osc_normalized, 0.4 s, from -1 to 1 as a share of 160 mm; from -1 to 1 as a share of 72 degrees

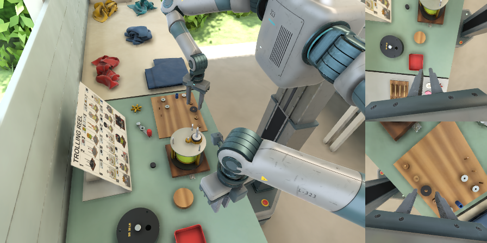R 340 -185 48, 0 0 -100, 69 -73 0, 59. L 452 431 265, 0 0 -100, -97 -25 0, 19. Base. Camera 626 639 874, -18 -65 -74, -97 23 3

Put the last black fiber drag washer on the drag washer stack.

[0.000, 0.001, -0.108, 0.000, 0.000, 0.000, 0.07, 0.000, 0.000, 0.000, 0.000, 0.000, 0.000, 0.70, 0.000, 0.000, 0.000]
